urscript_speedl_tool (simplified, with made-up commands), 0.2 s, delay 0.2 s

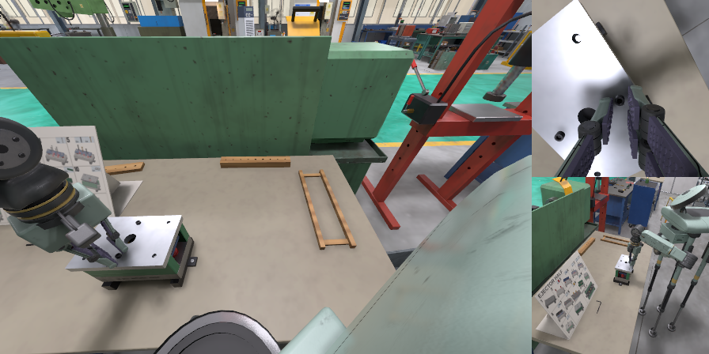R -307 348 162, 1 100 0, -53 0 -85, 15. Base. Camera 503, 0 67 74, 100 0 0

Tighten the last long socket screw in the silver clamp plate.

speedl(in_tool([0.002, 0.014, 0.000, -0.01, -0.01, -2.11]), a=5)
rq_move(223)
set_base([0.000, 0.000, 0.00])
